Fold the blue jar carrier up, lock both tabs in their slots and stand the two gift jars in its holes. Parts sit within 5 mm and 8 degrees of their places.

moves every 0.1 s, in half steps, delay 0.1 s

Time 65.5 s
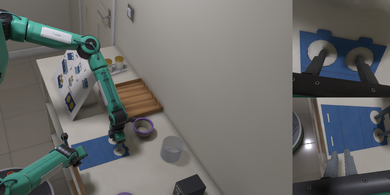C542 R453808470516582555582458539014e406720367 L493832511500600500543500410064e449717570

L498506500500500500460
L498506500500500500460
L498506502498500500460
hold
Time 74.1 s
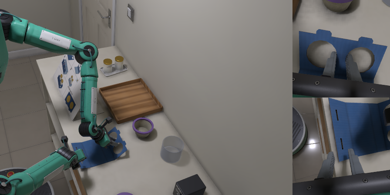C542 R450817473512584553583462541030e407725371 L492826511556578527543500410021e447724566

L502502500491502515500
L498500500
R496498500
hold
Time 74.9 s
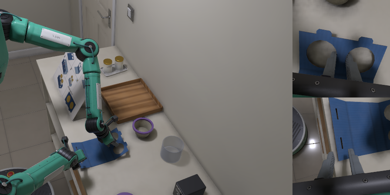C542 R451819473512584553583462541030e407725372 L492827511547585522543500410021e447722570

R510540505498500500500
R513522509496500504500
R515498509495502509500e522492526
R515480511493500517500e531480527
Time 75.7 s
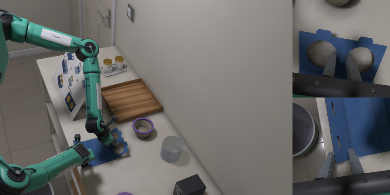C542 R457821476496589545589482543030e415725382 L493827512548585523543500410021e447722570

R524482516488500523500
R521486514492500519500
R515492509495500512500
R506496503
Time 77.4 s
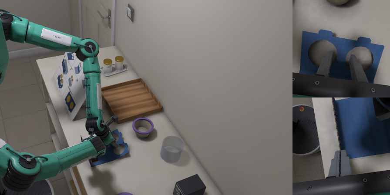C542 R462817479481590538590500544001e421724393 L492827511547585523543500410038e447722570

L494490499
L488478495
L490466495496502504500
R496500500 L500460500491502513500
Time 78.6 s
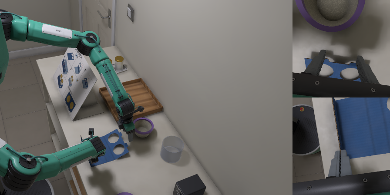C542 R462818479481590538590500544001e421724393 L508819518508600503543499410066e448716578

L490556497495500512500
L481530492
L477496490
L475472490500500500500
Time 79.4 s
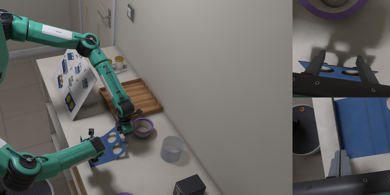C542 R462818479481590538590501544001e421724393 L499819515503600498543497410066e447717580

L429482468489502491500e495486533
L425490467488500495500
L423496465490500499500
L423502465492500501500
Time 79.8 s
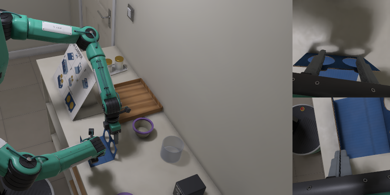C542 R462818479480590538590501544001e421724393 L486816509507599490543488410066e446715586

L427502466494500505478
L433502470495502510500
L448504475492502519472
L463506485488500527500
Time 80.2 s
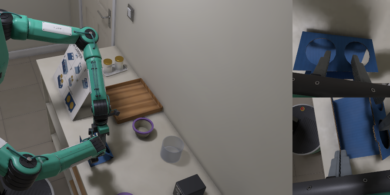C542 R462818479480590538589501545001e421724394 L472817502503599486543486411036e444717588

L477504492487500529500
L483504493485502529500
L488504497488502523500e496514496
L492500499e499506494
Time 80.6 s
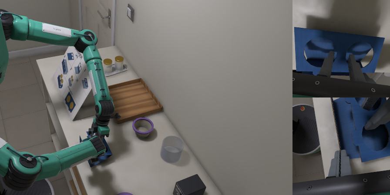C542 R462818479480590538589501545001e422724394 L468818500483596476546486412030e443721588

hold
L494500501500500502500
hold
hold
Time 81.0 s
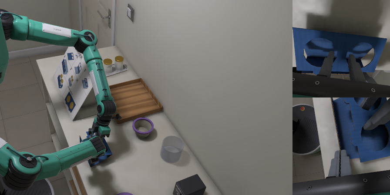C542 R462818479480590538589501545001e421724394 L468818500480595475546486412030e443721588

hold
L496506500
L494510501
L494508501
hold
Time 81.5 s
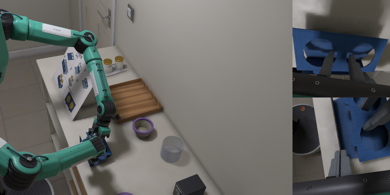C542 R462818479480590538589501545001e421724394 L468819500480595474546486413030e442722588

L496502502
L496502500502500500470
L496500500
hold
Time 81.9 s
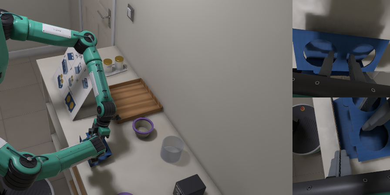C542 R462818479480590538589501545001e421724394 L467820500480595475547486413029e442723588

L496500502500502500500
hold
hold
hold
L498506502505504491500
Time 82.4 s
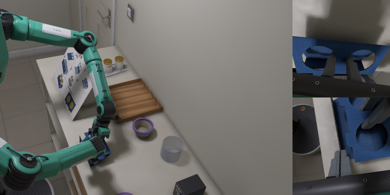C542 R462818479480590538589501545001e421724394 L467819500480595475547486413021e442723588

L500512500509506483500
L500520500512506477500
L498522498514506475500
L492520497507506487500
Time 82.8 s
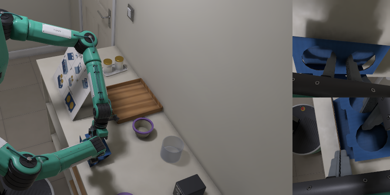C542 R462818479480590538589501545001e421724394 L468822500492598481543486411021e443722586

L488514495497504506500
L488510495490504521500
L490506497488504527500e495520492
L492502497492504519500e497514492
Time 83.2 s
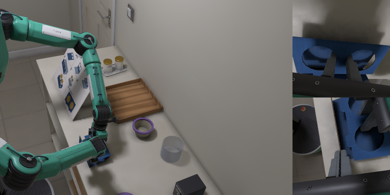C542 R462818479479590537590502544001e422724394 L467825499487597478544486411021e443723585

L492500499495504510500e499508492
Le499506494
hold
hold
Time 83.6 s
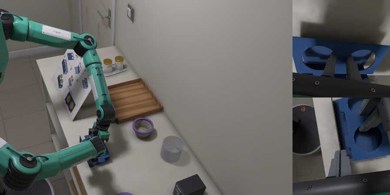C542 R462818479480590537590502544001e422724394 L467825499480595475545486412021e442725585

L496500500
hold
L492500497502504498500
L486502495502504496500
L483502491503504494500
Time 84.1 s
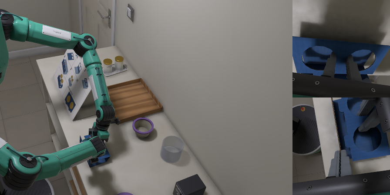C542 R462818479480590537590502544001e421724394 L467825499481595476544486411021e442725585

L483504493503504492500
L488502495503504492500
L492504497503504492500
L494504499503504492500
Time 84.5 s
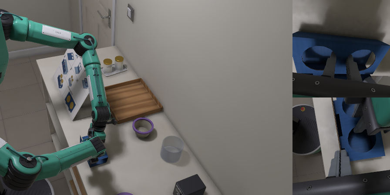C542 R462818479480590538590502544001e421724394 L464825497487597478543486411021e443724584

L492504497503504494500
L490504497
L486502495500504502500
L484502495
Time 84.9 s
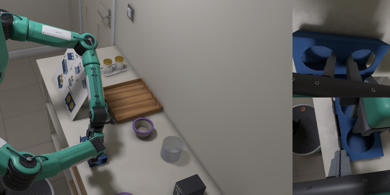C542 R462818479480590538590502544001e421724394 L464825497490597479542485411021e443723584

L486502495499502506500
L492502499
L496502500498504504500
L500502502
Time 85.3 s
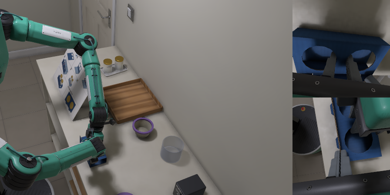C542 R462818479480591537590502544001e421724393 L463825497488597479543486411021e443724584

L502502504
hold
hold
hold
R500498498500500498515 L498502502500502500523
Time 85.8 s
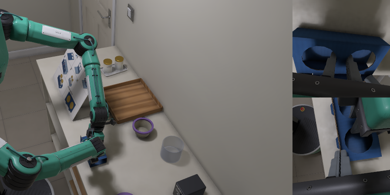C542 R462818479480591538590501544001e422724394 L463825497487597479542486411021e443724584

hold
hold
hold
R498488496 L500486504
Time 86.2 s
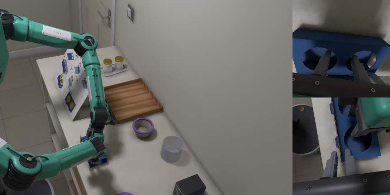C542 R463818479481591538590501544016e421724393 L463826497487597479542486410044e443724584

R501468486 L503464508
R503446462499500494500 L504436522500500500540e504460528
R502432432495502486500 L502412542502500498540e500442550
R498426408492502479500 L506398568504500496538e492430569
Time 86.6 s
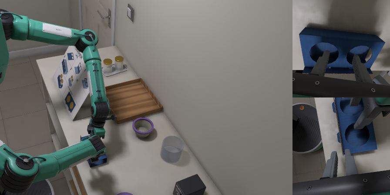C542 R463811473484591537590498544016e421720389 L464817500487597479542486410060e443720587

R493424396490502475500 L515398583504500496500
R490426392490502475500 L531402598504500496500
R491430394490502475500 L544410607506500495500
R492444414492502481500 L549418616506498495500e462450570
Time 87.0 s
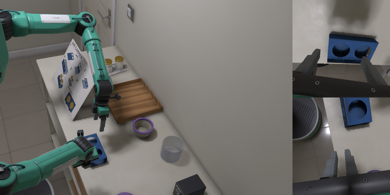C542 R462794449504595530589483543016e410701365 L471794521491598482541487410088e437703608

R495464446495502488500 L549422622506498495500e458448568
R498484476497500494500 L542430629505500493500
R499494492 L534438635507500493500
L523450641509500493500
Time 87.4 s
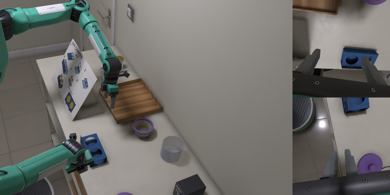C542 R462789442509596528588479543016e405698359 L479781544495599485541488410088e430695620

L513460643509498491500e433478562
L501476646509498489500e427482561
L487492650509498489500e419490559
L475510647509500491500e418498553
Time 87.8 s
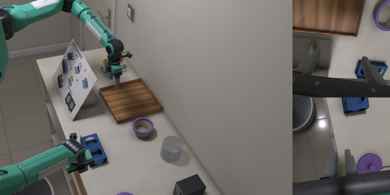C542 R462789442509596528588479543016e405697359 L482774574502600491542491410088e414690634

L467524646509498491500
L461536642511498489500
L452544637511498489500
L450546633511500489500
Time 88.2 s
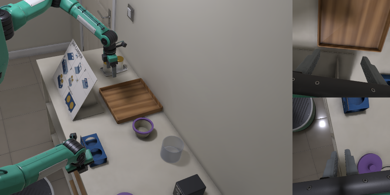C542 R462789442509596528588479543016e405698359 L475780605509600498542494409088e395691646

L452548633509498489500
L454548635509498489500
L458546636509498491500
L466540640509500491500
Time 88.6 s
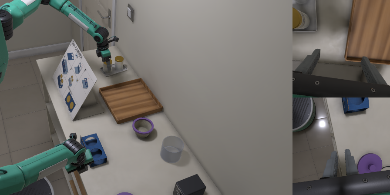C542 R462789442509596528588479543016e405698359 L466791633516599504542497409088e379691651

L476532641509500489500
L483520626509498489500
L490510593507498493500
R496498498 L495502555
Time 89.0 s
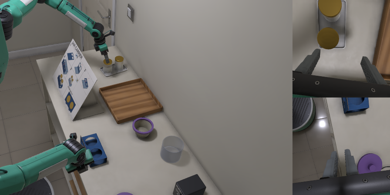C542 R462789442509596528588479543016e405698359 L462797661523597510543499410088e372691653

L498498520502500498500
hold
L498496498
hold
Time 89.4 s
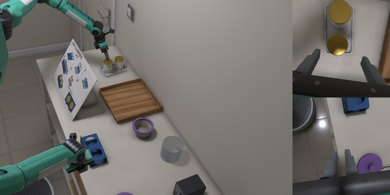C542 R462789442509596528588479543016e405698359 L462798666524597511543500410088e372691653

hold
hold
R498500496 L500496496
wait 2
R498498498
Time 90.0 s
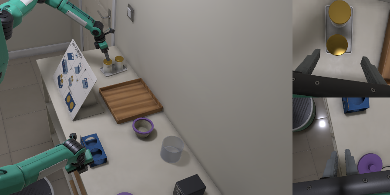C542 R462789442509596528588479543016e405698359 L462798665524597511543500410088e372691653

hold
L498500498
L501516508
L504534518
L508554519
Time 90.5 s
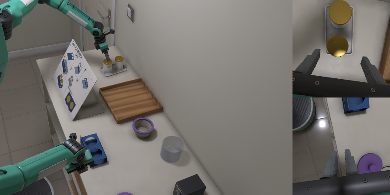C542 R462789442509596528588479543016e405698359 L462801667524597511543500410088e375692652

L514562517e561520485
L513556511e561518483
L510540505
L502522500
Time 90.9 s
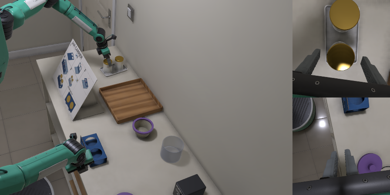C542 R462789442509596528588479543016e405698359 L465812670524597511543500410088e384695650

L498506498
hold
hold
L498498498500500500460
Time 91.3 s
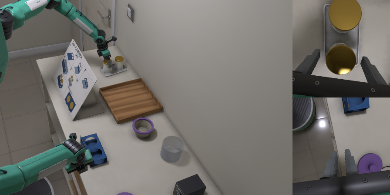C542 R462789442509596528588479543016e405698359 L465814670524597511543500410088e386696649

L498498498500500500460
L498498498500500500460
L498496498502500500460
L498496498502500500490
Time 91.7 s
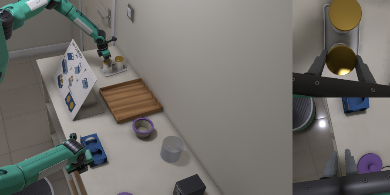C542 R462789442509596528588479543016e405698359 L465814670524597511543500410058e387696649

L498496498500500500490
L498496500500500500490
hold
L498496498
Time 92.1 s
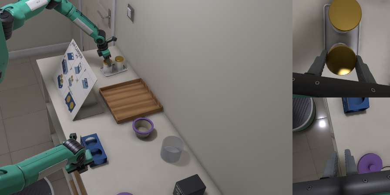C542 R462789442509596528588479543016e405698359 L466814670523597511543500410058e387696649

hold
hold
hold
hold
L498474498
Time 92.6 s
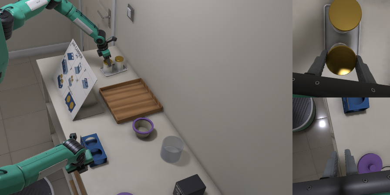C542 R462789442509596528588479543016e405698359 L466814670523597511543500410058e387696649

L496448498
L495418494
L495400484
L502400458
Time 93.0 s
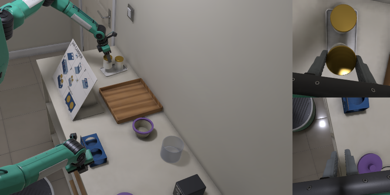C542 R462789442509596528588479543016e405698359 L465803670523597511543500410058e381693651

L512414427
L527440393
L537460370
L537468358
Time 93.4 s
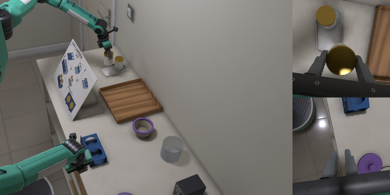C542 R462789442509596528588479543016e405698359 L469788653524596511543500410058e373690653

L533464358
L529460359
L526458359e565498482
L522458360e568494480
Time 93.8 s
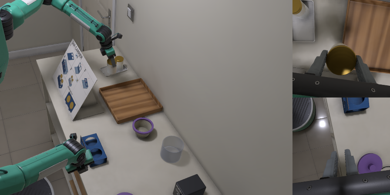C542 R462789442509596528588479543016e405698359 L476781624523597511543500410058e382691651

L519460358e576492473
L515464356
L509468357
L503474355
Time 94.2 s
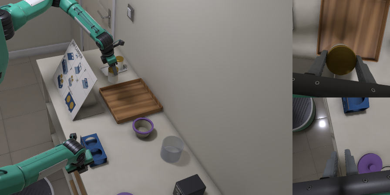C542 R462789442509596528588479543016e405698359 L480774595523597511543500410058e396690645

L499478354
L493486352e597498435
Re504496504 L487494353e596500425
L483504353e595508417
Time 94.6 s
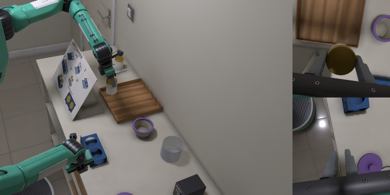C542 R462789442509596528588479543016e405697359 L480771561523597511543500410058e419690631

L477514355e590518410
L471524358e586524402
L467532360e579526397
L464542365e571536391
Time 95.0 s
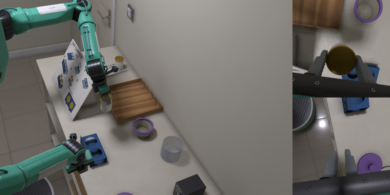C542 R462789442509596528588479543016e405697359 L475775535523597511543500410058e433693616

L460548369e562544384
L457554373e552548383
L459560381e540554384
L469560396e527554397
